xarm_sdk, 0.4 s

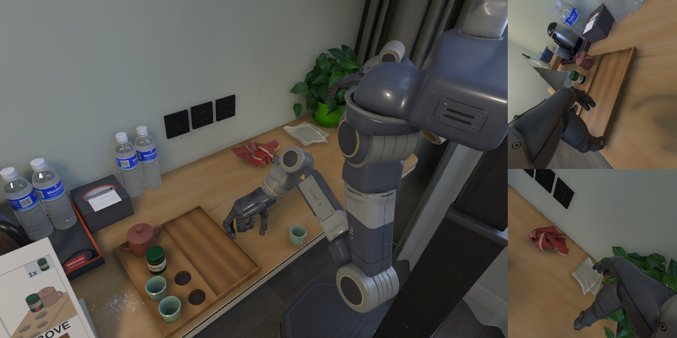R 394 -294 983, 0 0 -100, 100 0 0, 96, tips 15 -12 123, 21 106 124, 4 106 125, -13 107 122, -28 104 102. L 302 279 834, -17 15 -97, -64 -77 -1, 62, tips 15 -8 124, 24 -85 125, 6 -85 125, -10 -40 66, -21 -40 59. Base. Camera -76 690 1472, 53 -59 -61, -72 -69 4
right.set_servo_cartesian([393.7, -294.4, 983.3, -179.9, -0.1, 90.0])
right.set_gripper_position(850)
right.move_thumb(15.0, -12.0, 123.1)
right.move_index(21.1, 105.6, 124.2)
right.move_middle(3.9, 106.3, 125.3)
right.move_ring(-12.5, 106.7, 121.6)
right.move_little(-28.2, 104.3, 102.2)
left.set_servo_cartesian([301.6, 279.1, 833.5, -179.4, 13.1, -39.5])
left.set_gripper_position(549)
left.move_thumb(14.8, -8.0, 124.4)
left.move_index(23.6, -84.9, 125.2)
left.move_middle(5.9, -85.1, 125.1)
left.move_ring(-10.2, -39.9, 66.1)
left.move_little(-21.4, -39.6, 59.1)
base.move(0.0, 0.0, 0.0)

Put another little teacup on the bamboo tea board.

right.set_servo_cartesian([394.0, -294.6, 983.3, -179.8, -0.1, 90.0])
left.set_servo_cartesian([273.6, 211.7, 833.9, -179.6, 16.4, -41.9])
left.set_gripper_position(555)
left.move_thumb(14.8, -7.2, 124.4)
left.move_index(23.5, -85.0, 125.2)
left.move_middle(5.9, -85.3, 125.1)
left.move_ring(-10.3, -39.8, 66.1)
left.move_little(-21.2, -39.9, 58.6)
base.move(0.0, 0.1, 0.0)
